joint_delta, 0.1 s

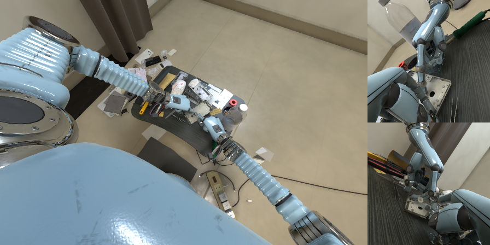R joints 49 39 -61 89 -2 -8 44, 534 63 272, 4 24 -97, 60 77 21, 0, tips 34 119 86, 32 167 127, 6 63 69, -9 58 62, -21 58 56. L joints 66 75 -85 100 -11 -2 66, 537 183 290, -1 12 -99, -53 84 10, 0, tips 17 -75 126, 17 -102 127, 7 -68 81, -9 -63 72, -21 -61 63. Torso joints 14. Camera 276 29 925, 31 19 -93, 52 -86 0

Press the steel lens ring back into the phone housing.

R522502471494517460505500t500500501i496482509m500500500r500500501l501500500 L503500499493501506501501t499500500i500503500m500499501r499500500l501500500
